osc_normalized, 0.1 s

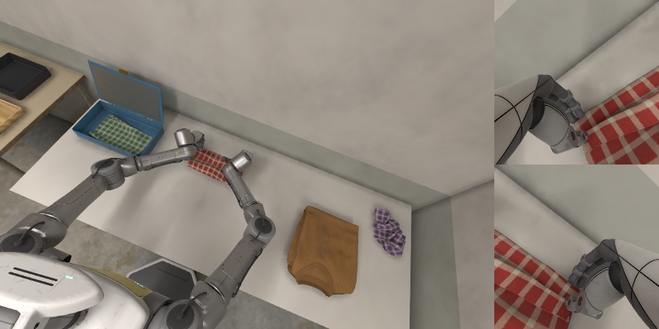R 815 -166 836, -7 0 -100, 100 -1 -7, 23, tips 15 31 134, 25 70 136, 6 70 135, -11 71 131. L 818 94 835, -7 0 -100, -100 1 7, 21, tips 15 -32 134, 25 -69 135, 7 -69 135, -11 -70 131. Base. Camera 200 -265 1982, 48 5 -87, 35 -93 14

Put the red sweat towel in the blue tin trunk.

[-0.003, 0.002, 0.018, 0.006, -0.010, 0.000, 0.49, -0.002, -0.009, 0.000, 0.000, 0.000, 0.000, 0.000, 0.000, 0.000, 0.000, 0.010, 0.000, -0.001, 0.001, 0.018, -0.001, -0.011, 0.000, 0.51, -0.002, 0.010, 0.000, 0.000, -0.007, 0.000, 0.000, 0.000, 0.000, 0.000, -0.007, 0.000, 0.000, 0.000, 0.000]
